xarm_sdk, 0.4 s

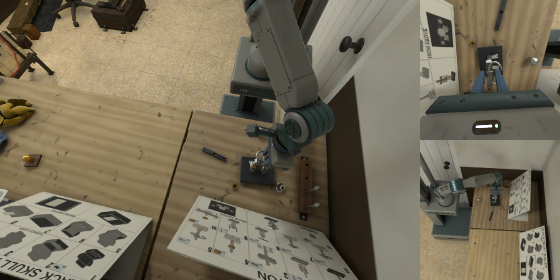R 539 36 974, 1 -11 -99, -100 -10 0, 23. Base. Camera 760 -78 1526, -40 -11 -91, -21 98 -2
arm.set_servo_cartesian([539.1, 36.0, 974.1, -180.0, -6.1, -84.4])
arm.set_gripper_position(180)
base.move(0.0, 0.0, 0.0)

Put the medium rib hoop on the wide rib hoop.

arm.set_servo_cartesian([538.4, 38.1, 1000.0, -180.0, -6.1, -83.9])
base.move(-0.1, 0.0, 0.0)
